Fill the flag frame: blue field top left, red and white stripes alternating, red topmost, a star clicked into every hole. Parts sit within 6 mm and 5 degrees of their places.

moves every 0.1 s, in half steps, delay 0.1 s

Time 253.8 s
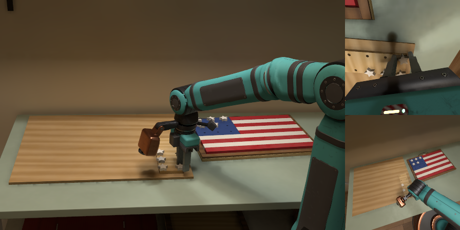C525 R517704578500600500541500409031

R505446503
R511442514
R525436540
R541436566
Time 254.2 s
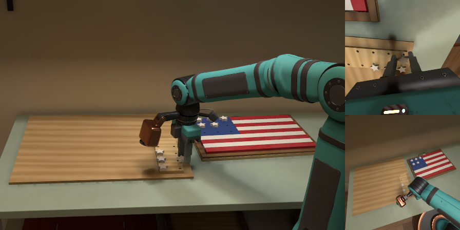C525 R518696579500600500542500409031

R556444589500498500500
R565460602501496498500
R569476611501494498500
R570488614501494498500
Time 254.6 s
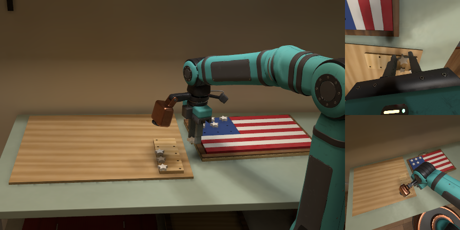C525 R528687595500600500543500410031

R572494615503494499500
R572498615503496499500
R572498615503496499500
R572500615501496498500
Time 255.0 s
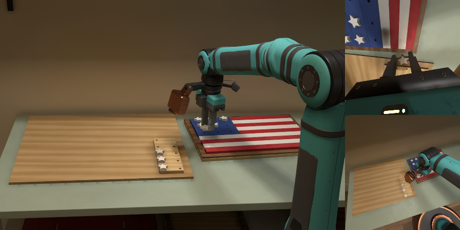C525 R540686615500600500546500411031

R572500615501494498500
R572504615501494498500
R571512612
R568522609503496499500
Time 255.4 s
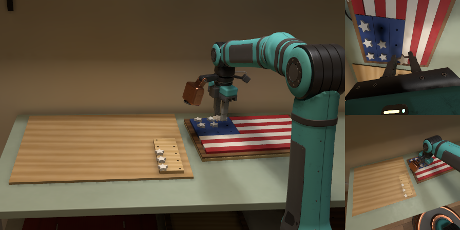C525 R552687636500600500549500413031

R559536595
R549546576
R530548547
R517542524
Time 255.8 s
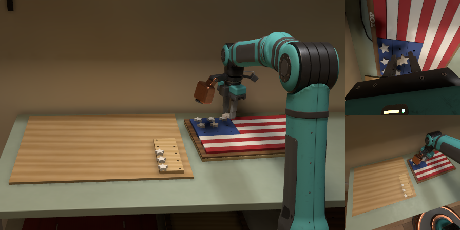C525 R562694652500600500550500413031

R505526507
hold
hold
R501496498500500500490
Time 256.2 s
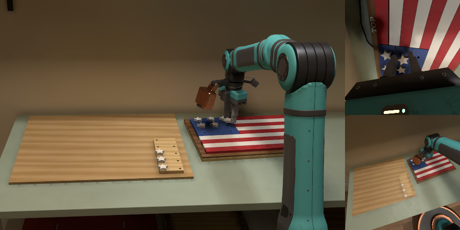C525 R564698654500600501550500413031

hold
hold
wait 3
R502500496
R502504496
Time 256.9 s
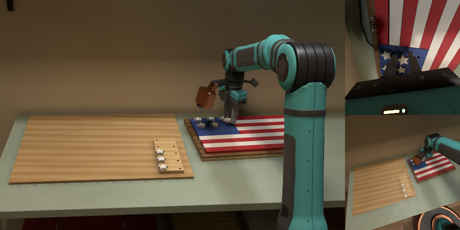C525 R564698654500600501550500413031

R501508498500498500500
R501510498
R501512498
R501512498
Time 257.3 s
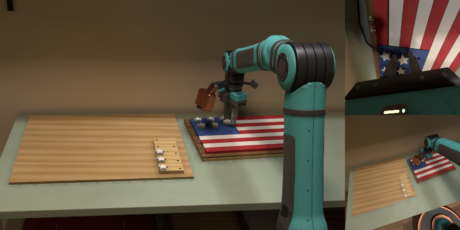C525 R563700654501600500551500414031

R501510498
R501510498
R501510498
R501512498
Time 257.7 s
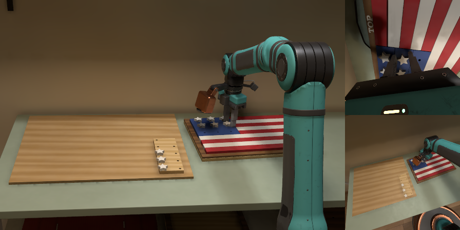C525 R563702654501600501551500414031

R501514498
R501516498
R501498498
hold
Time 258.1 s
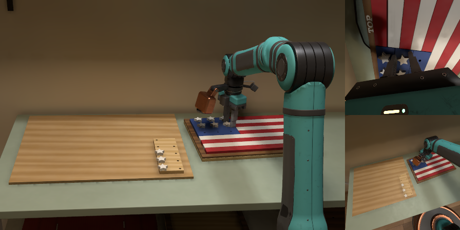C525 R563703654500600501551501414031

hold
hold
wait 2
R502496496500500500510
R502496496500500500507
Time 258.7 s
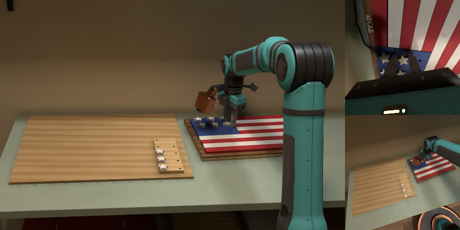C525 R563703654501600501551500414031

hold
hold
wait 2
R497482496
R493462492
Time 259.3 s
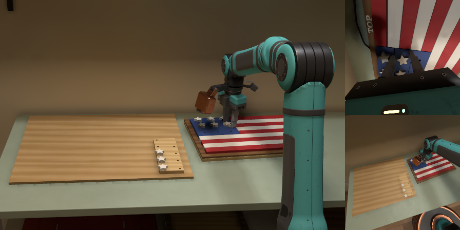C525 R563703654501600501551500414038

R478438477
R459426461
R437430443499502502500
R420442428499504502500
